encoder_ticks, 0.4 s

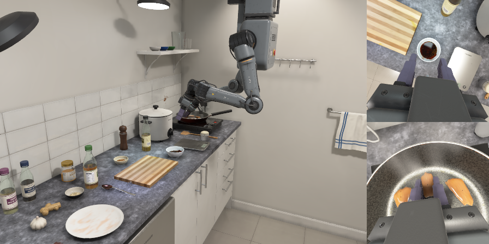R joints 19 -4 25 57 -5 -39 -21, 619 -332 89, 59 0 -81, 0 -100 0, 23. L joints -21 -1 16 130 -42 -83 42, 368 301 266, 41 10 -91, 24 -97 0, 46. Torso joints 772. Base. Camera -353 1788 708, 41 -87 -28, -90 -43 1
2259,2002,2328,2698,1992,1599,1805,23,1811,2034,2233,3524,1568,1107,2526,46,772,0,0,2048

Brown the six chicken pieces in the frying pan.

2233,2008,2292,2768,1987,1561,1781,22,1811,2035,2232,3524,1568,1107,2527,46,772,0,0,2048
